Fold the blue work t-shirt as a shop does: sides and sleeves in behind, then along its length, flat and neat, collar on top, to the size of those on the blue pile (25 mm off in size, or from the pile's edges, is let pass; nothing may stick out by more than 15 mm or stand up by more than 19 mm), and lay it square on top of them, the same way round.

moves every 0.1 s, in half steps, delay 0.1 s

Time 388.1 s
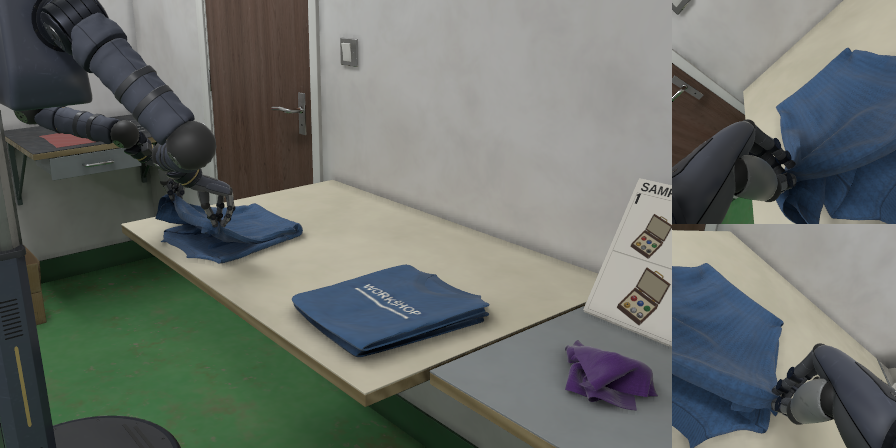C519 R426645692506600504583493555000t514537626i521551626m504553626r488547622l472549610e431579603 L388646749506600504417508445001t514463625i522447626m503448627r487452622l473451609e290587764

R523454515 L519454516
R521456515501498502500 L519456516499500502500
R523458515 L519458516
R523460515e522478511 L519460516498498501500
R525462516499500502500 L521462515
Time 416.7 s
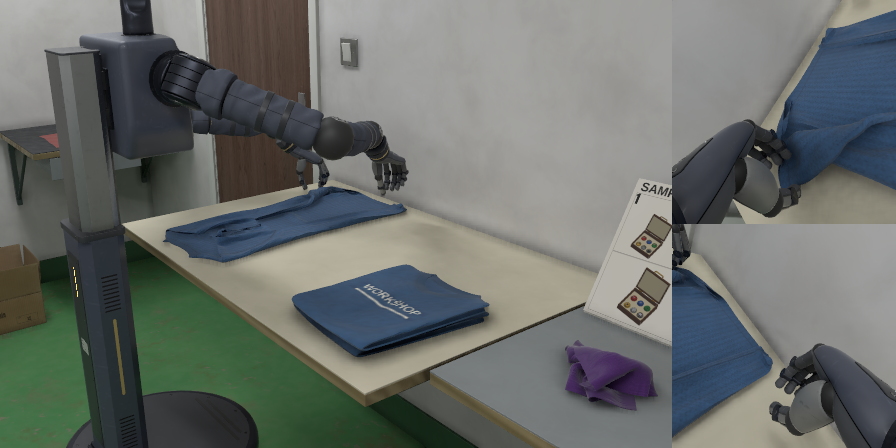C519 R533647753507599512549486586018t515530624i521563625m504563625r487564622l473565609e497589650 L479667833505600500400505495034t515478624i521429626m504429625r487428622l472427609e377605813

L500510500500502500500
L498510501
L500510500
L500510500
L499510498
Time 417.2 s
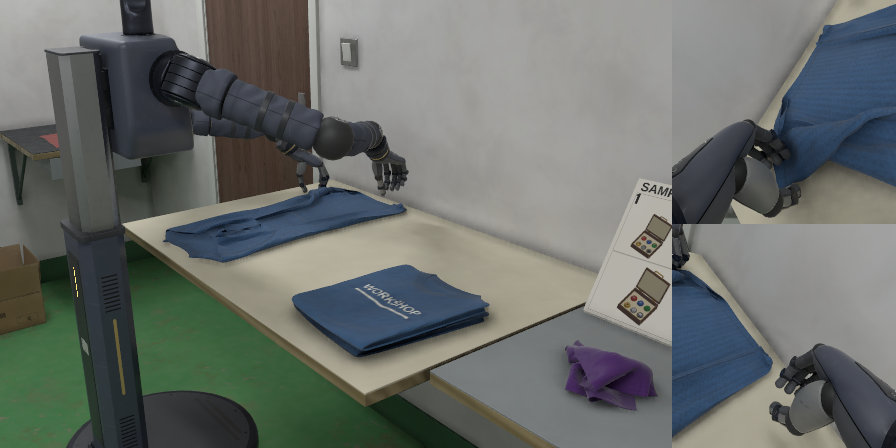C519 R533647753507599512549486586018t515530624i521563625m504563625r487564622l473565609e497589650 L479670833505600500400505496034t515478624i521429626m504429625r487428622l472427609e378606812

L500508500
L500508500502500499500
hold
L500500500m500499500
L499500502498500501500
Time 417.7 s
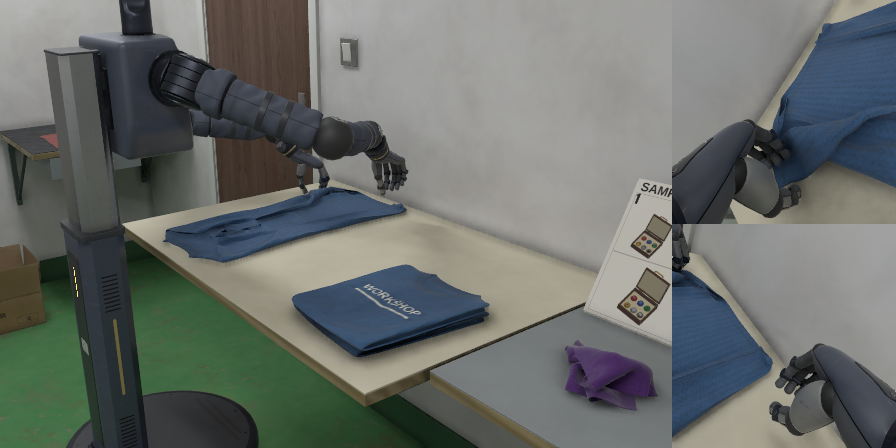C519 R533647753507599512549486586018t515530624i521563625m504563625r487564622l473565609e497589650 L479670833505600501400505496034t515478624i521429626m504429625r487428622l472427609e378606812

L501502502
hold
Lm499499501
hold
hold
hold
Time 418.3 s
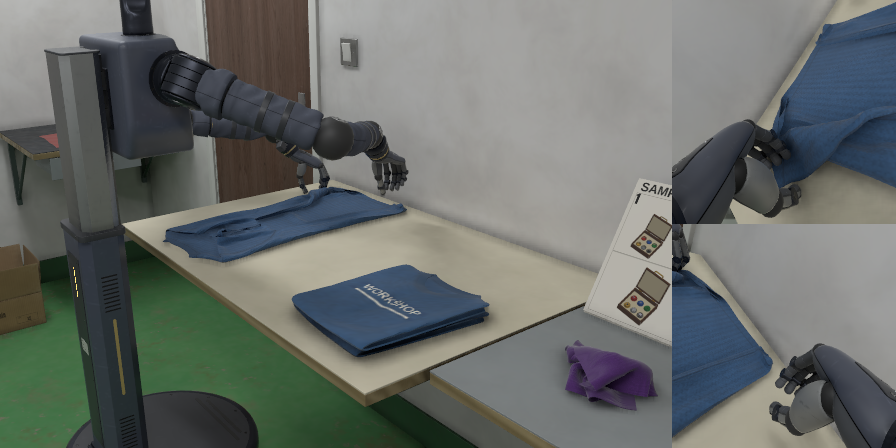C519 R533647753507599512549486586018t515530624i521563625m504563625r487564622l473565609e497589650 L479670833505600500400505496034t515478624i521429626m503429625r487428622l472427609e378606812

Lm500498501
L498502501t500495500i500506500m500505500r500505500l500505500
L500502500
Li500506500m501506500r500505500l500505500
L502502499t500496500i500506500m501505500r500505500l500505500
L502502501t500496500i500506500m500505500r500505500l500506500
L504502501i500507499m500505500r500505500l501506500
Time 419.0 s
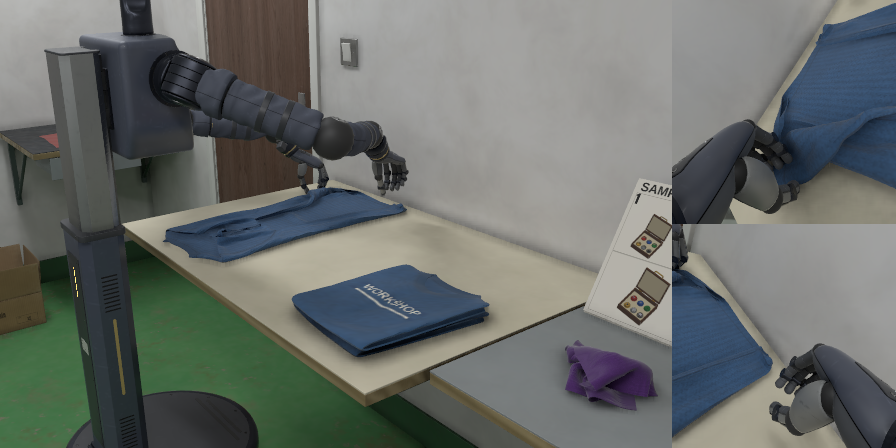C519 R533647753507599512549486586018t515530624i521563625m504563625r487564622l473565609e497589650 L479670833505600500400505496020t515472624i521438626m504437625r487436622l472435609e379606812

Lt500496500i500507499m500504500r500505500l501506500
L502504499t500496500i500506499m500504500r500505500l500506500
L502504499t500496500m500504500r500505500l500506500
L504504499t500495500i500504500m500504501r500505500l500506500
Lt500495500i500504501m500504501r500505500l500506500
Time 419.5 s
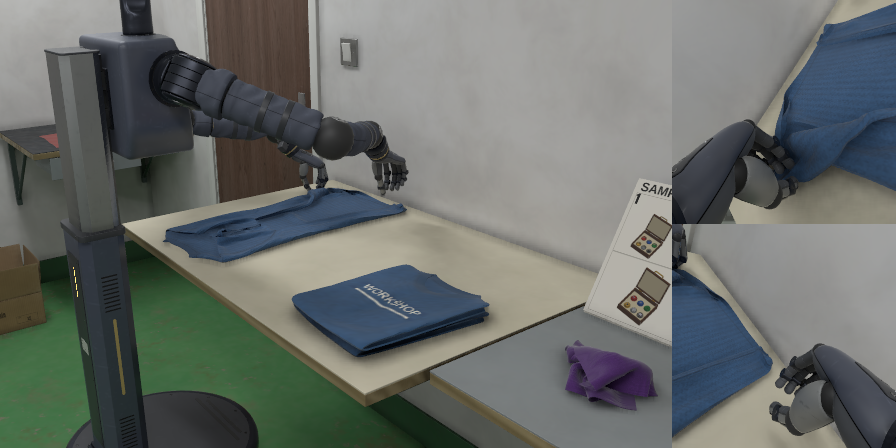C519 R533647753507599512549486586018t515530624i521563625m504563625r487564622l473565609e497589650 L480670833505600500400505496008t515467625i521445625m504444625r487443622l472444610e380606811

L504506499t500495500m500504501r500505500l500506500
L502506499t500494500i500506499m500505500r500506500l500506500
L502506499t500494500i500507498m500505500r500506500
Lt500493499m500505500r500505500
L500506500t500496499m500505500
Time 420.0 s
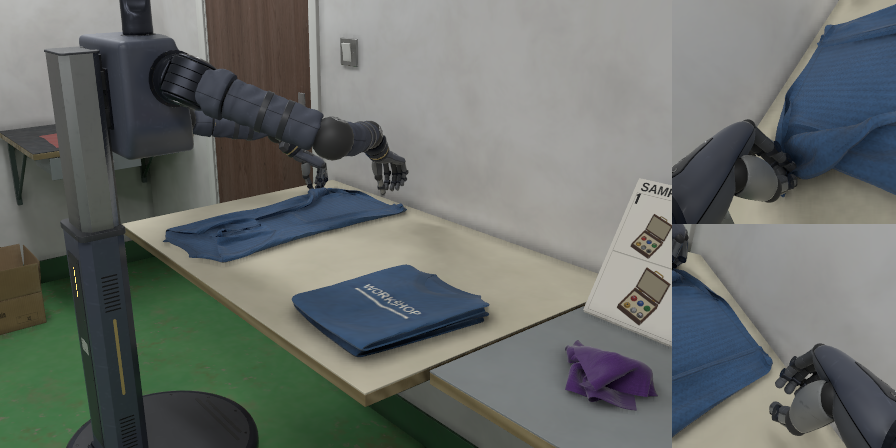C519 R533647753507599512549486586018t515530624i521563625m504563625r487564622l473565609e497589650 L481670833506600500400506496000t515465626i522449626m504450626r487452622l472451610e381606811

Lt501488497i499506498m500502499
Lt501480494i498509497m500503498
Lt502473490i498512495m501505497
Li498513495
L498504501
hold
Lm500506497
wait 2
L500498500
L502490499
